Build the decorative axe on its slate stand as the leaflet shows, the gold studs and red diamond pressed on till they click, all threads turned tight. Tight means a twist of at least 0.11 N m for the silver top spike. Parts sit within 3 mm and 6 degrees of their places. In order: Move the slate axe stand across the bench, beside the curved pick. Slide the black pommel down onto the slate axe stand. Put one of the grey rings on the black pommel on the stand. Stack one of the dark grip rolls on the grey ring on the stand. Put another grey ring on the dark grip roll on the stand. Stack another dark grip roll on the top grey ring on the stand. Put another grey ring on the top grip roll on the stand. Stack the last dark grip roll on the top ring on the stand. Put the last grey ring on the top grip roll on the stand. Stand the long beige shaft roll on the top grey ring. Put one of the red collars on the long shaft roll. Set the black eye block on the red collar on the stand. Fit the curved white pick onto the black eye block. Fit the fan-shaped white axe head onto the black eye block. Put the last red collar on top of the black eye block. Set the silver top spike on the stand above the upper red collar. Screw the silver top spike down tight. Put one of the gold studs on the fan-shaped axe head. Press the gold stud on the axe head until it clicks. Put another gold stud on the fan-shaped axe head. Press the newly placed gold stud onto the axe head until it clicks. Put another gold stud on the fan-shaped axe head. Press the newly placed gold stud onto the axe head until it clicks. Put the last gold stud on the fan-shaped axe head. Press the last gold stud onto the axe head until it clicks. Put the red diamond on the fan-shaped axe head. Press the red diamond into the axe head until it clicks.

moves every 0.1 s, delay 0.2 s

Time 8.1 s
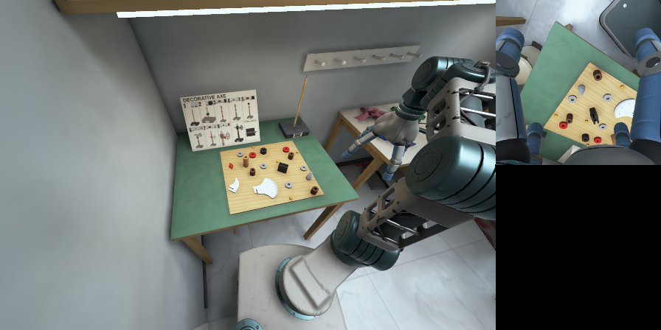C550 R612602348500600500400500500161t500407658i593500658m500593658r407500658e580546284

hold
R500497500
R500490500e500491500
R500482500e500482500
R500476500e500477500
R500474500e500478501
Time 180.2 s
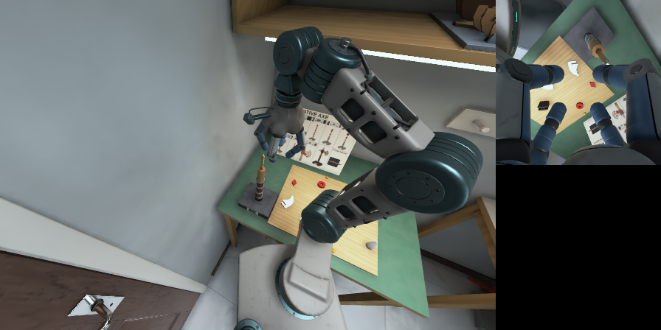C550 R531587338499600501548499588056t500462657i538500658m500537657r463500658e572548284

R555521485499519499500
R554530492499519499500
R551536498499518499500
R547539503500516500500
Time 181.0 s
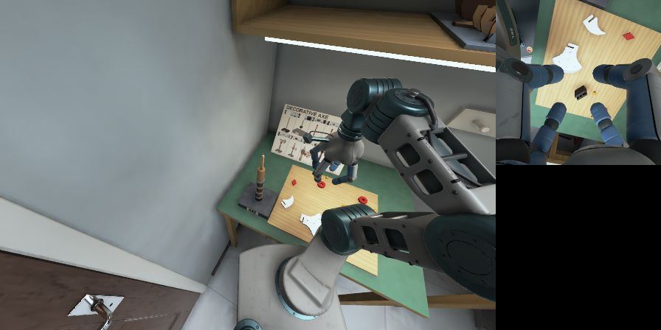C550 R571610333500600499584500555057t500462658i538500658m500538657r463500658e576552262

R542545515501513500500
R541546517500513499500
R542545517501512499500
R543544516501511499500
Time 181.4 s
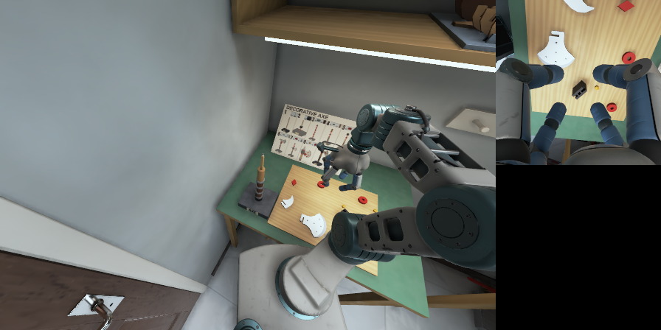C550 R588629339499600499592501538057t500462658i538500658m500538657r463500658e576547271

R544544516501511499500
R545543516501510499500
R547541514501510499500
R549540511501509499500
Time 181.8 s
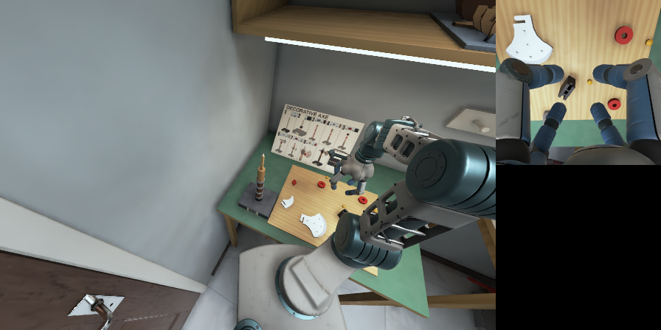C550 R606647345499600499597501523057t500462658i538500658m500538657r463500658e582547288

R550539509501508499500
R552537508501507499500
R553534505501506498500
R553531502501506498500
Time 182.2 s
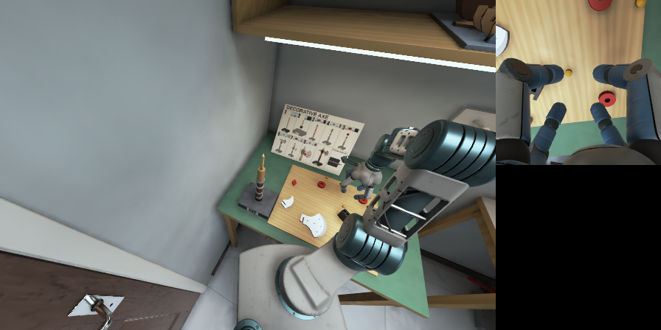C550 R627663349499600499599501511057t500462658i538500658m500538657r463500658e596553303

R546526499501504499500
R536520499501503499500
R523512499
R510505499
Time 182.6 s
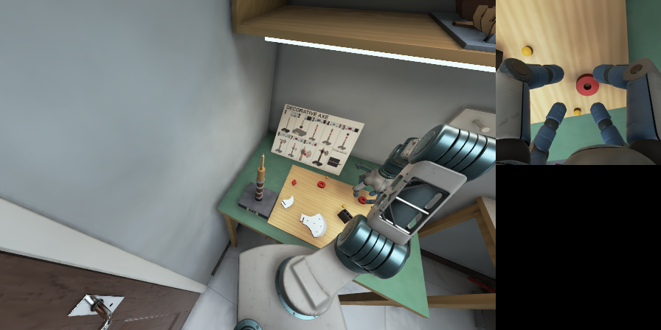C550 R646674349499600499600501505057t500462658i538500658m500538657r463500658e609561309

hold
hold
hold
R500507501
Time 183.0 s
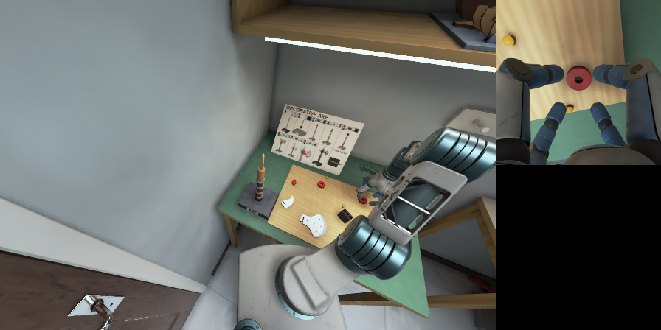C550 R649675349500600500600500504057t500462658i538500658m500538657r463500658e611563310

R500515501501500500500
R500520501e509511503
R500521500
R500515500
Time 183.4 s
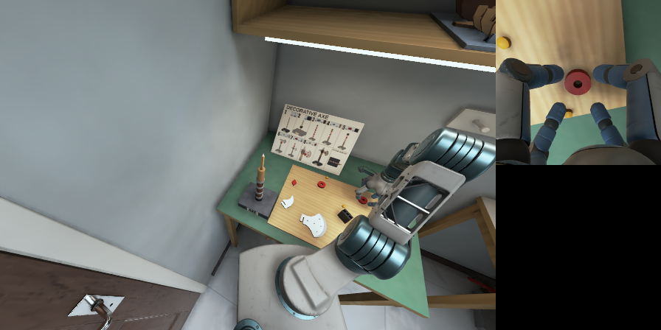C550 R649680349500600500600500504057t500462658i538500658m500538657r463500658e613565311

R500509501
R500504500
hold
hold
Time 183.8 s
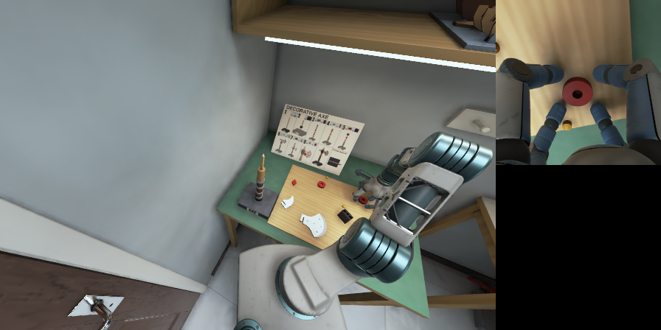C550 R649684349500600501600500504057t500462657i538500658m500538657r463500657e615567312

Rt500512500i487500500m500488500r512500500
hold
R500502500t500511500m500489500
Rt500503499i494500498m500494498r506500498
Rt500505498i492500497m500492497r508500497
